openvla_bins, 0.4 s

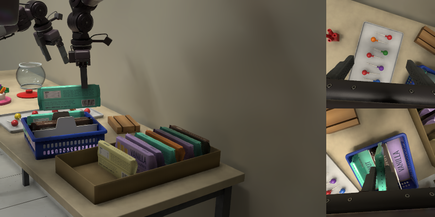R -266 -83 1492, 1 96 29, 19 28 -94, 18. L -421 -197 1748, 25 83 49, 74 16 -65, 110. Base. Camera 564, 4 -96 -28

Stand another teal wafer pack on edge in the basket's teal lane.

93 111 175 132 83 112 34 127 128 129 128 128 128 255 128 128 128
